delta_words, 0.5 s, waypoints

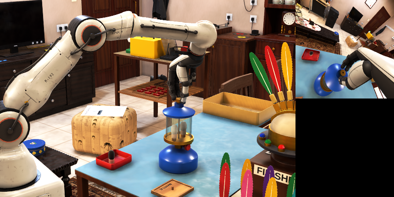R 122 479 1604, 0 100 0, -37 0 93, 31, tips 21 40 177, 33 93 179, 9 93 178, -14 58 93, -30 56 84. Camera 1549, 0 29 96, 100 0 0

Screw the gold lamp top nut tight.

R left 1 down 1 tipaway 0 close 10t500505500i500493499m500495500r500500500l500500500
